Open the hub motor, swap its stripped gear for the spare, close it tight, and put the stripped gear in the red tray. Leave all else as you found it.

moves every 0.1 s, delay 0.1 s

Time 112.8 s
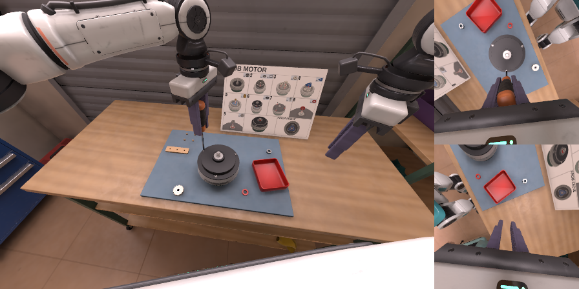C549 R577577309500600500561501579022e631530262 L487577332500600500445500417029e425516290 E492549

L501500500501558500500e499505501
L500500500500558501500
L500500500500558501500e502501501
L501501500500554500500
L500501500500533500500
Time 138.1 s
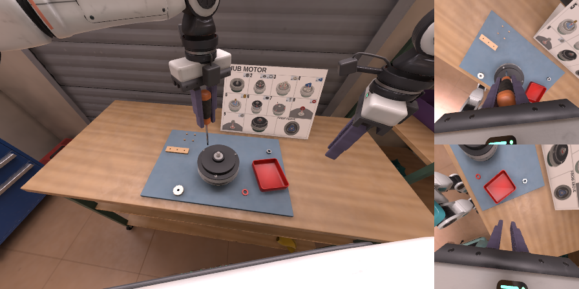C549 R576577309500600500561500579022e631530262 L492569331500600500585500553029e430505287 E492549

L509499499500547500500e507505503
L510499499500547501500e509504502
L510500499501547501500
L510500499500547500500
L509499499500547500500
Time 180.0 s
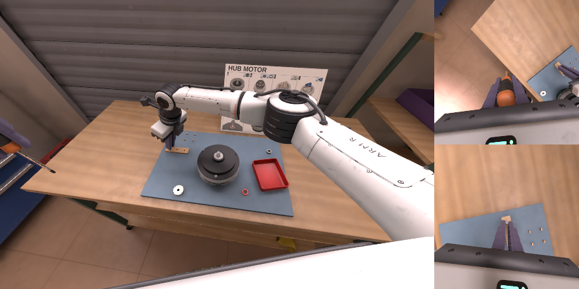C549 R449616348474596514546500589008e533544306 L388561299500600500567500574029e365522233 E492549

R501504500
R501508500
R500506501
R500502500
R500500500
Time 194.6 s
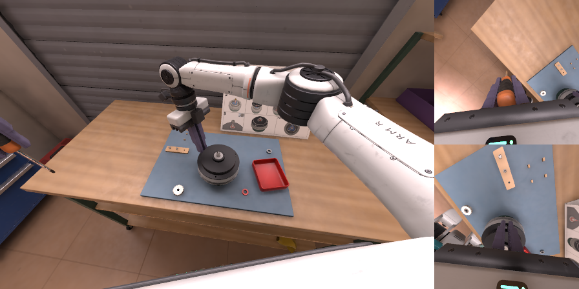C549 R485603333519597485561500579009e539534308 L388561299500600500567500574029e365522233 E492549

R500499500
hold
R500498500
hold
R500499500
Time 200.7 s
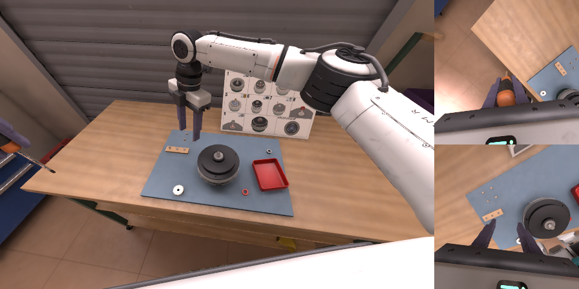C549 R476590340488599496579507438062e552527310 L388561299500600500567500574029e365522233 E492549

R549501463504470493500
R540506470502475494500
R529509478500482495500
R515507487499490497500
hold
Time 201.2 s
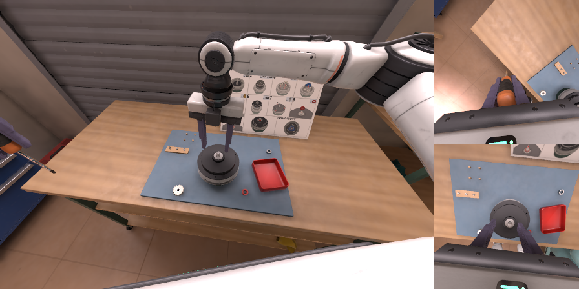C549 R499590323499600501599501484062e573525309 L388561299500600500567500574029e365522233 E492549

R501501500
R500501500
hold
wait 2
R500500499
hold
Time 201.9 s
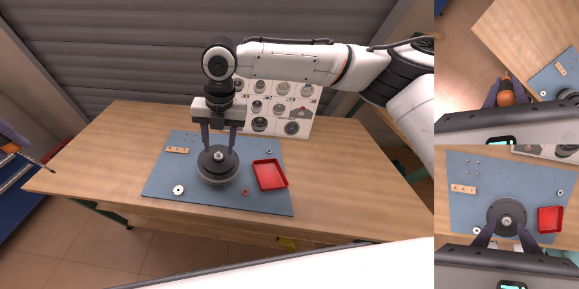C549 R500591322500600500599500487062e574525309 L388561299500600500567500574029e365522233 E492549

hold
hold
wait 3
R500512500
R500523501
R500521501
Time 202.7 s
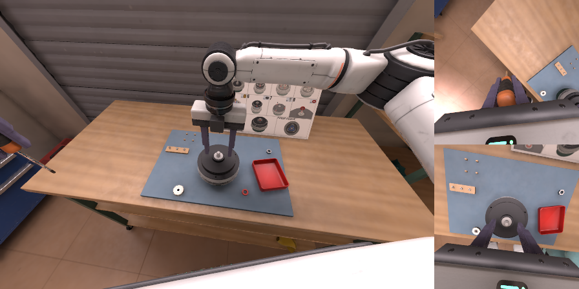C549 R500594322500600500599500487062e574526309 L388561299500600500567500574029e365522233 E492549

R500513500
R500506500
hold
hold
R500500499500500500460
R500500499500500500460
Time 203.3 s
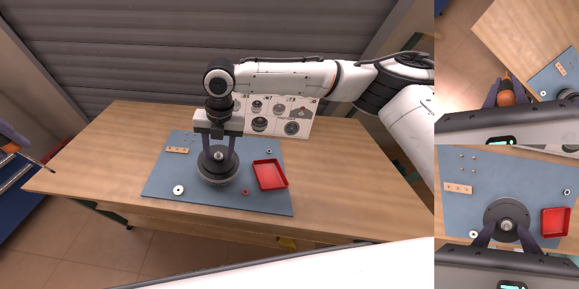C549 R500599322500600500599500487062e574530309 L388561299500600500567500574029e365522233 E492549

R500500500500500500460
R500500500500500500460
R500500500500500500490
R500500500500500500490
R500500500500500500490
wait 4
R500487500e501489499
R500474500
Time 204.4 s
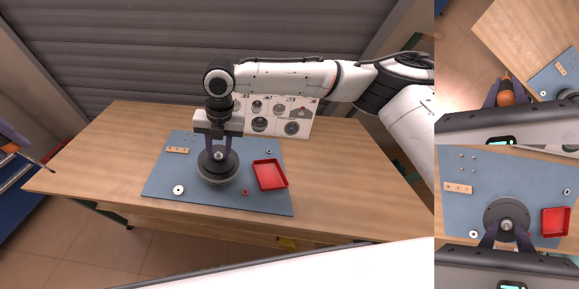C549 R500599322500600500599500487043e574530309 L388561299500600500567500574029e365522233 E492549

R500468500
R502469502
R511473513
R522480525
R531489534
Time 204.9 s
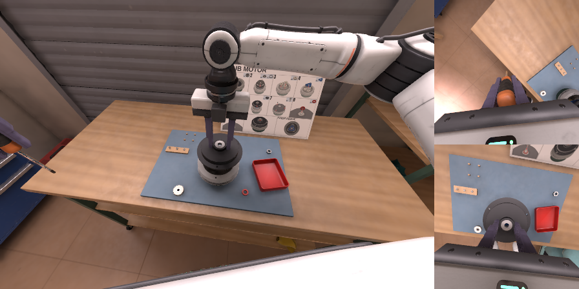C549 R502584324500600500599500487043e576522308 L388561299500600500567500574029e365522233 E492549

R536497540
R538504541
R535511539e514506496
R527528531e509510498
R518544520
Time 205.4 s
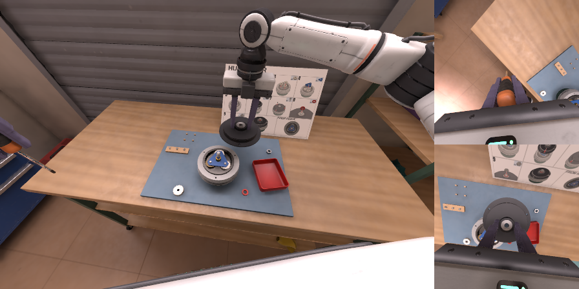C549 R521584345499600499599500487043e585524306 L388561299500600500567500574029e365522233 E492549

R510554511
R505554506
R502546502
R500535500
R499521500
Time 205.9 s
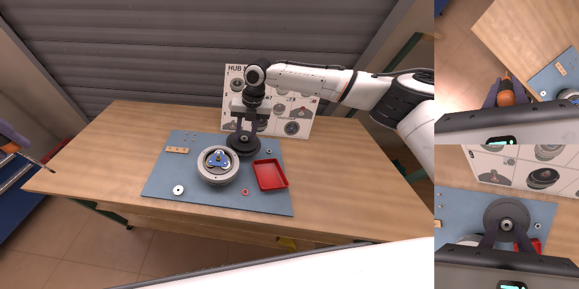C549 R527613351500600499599500487043e586538306 L388561299500600500567500574029e365522233 E492549

R499509500e499502500
Re500498500
R500500499
hold
hold
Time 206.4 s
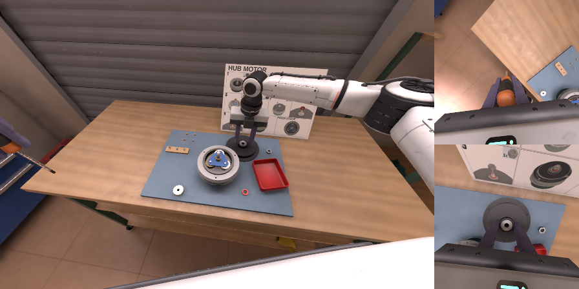C549 R527617352500600500599500487043e585539306 L388561299500600500567500574029e365522233 E492549

R500501500500500500518
hold
hold
hold
hold
hold
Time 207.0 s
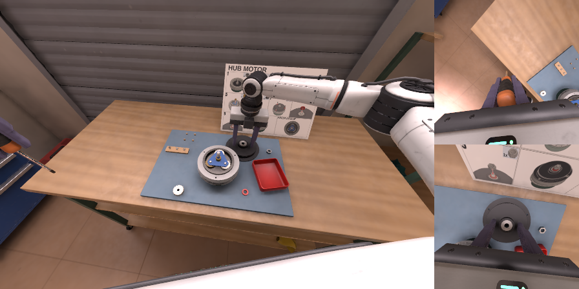C549 R527617352500600500599500487061e585539306 L388561299500600500567500574029e365522233 E492549

R500486500500499500500
R500472499500496500516
R497459496500492500500
R492452492500488500500e501476499
R485453484500486500500e497474500
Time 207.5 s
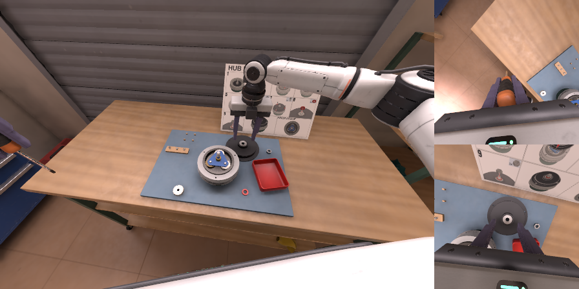C549 R525601350500600500600500498063e586531306 L388561299500600500567500574029e365522233 E492549

R477460475500486500500e493480501
R470474467500485500500
R465487462499485500500
R462496460499486500500
R464501461500487500500
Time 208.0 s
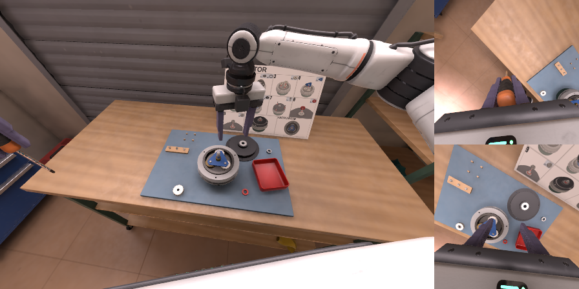C549 R510588334499600500597500524077e582525307 L388561299500600500567500574029e365522233 E492549

R471506468500488500500
R479508478499491500500
R489505489
hold
hold
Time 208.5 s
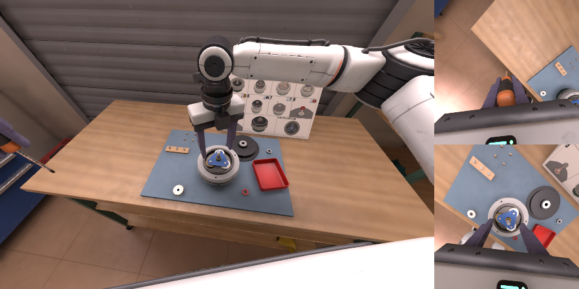C549 R499590321500600500592500539077e573526309 L388561299500600500567500574029e365522233 E492549

R500500500
hold
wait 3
R500511500e501501500
R500522501
R500526501
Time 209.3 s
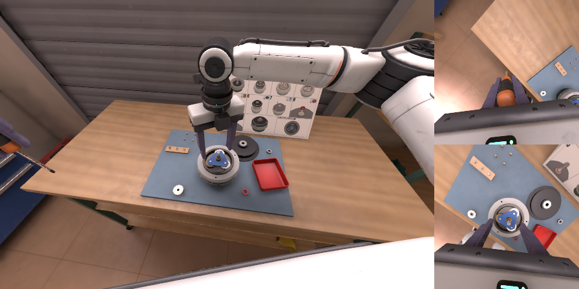C549 R498592321500600500592500538077e573526309 L388561299500600500567500574029e365522233 E492549

R500524500
R500516499
R500509499
R500504500
hold
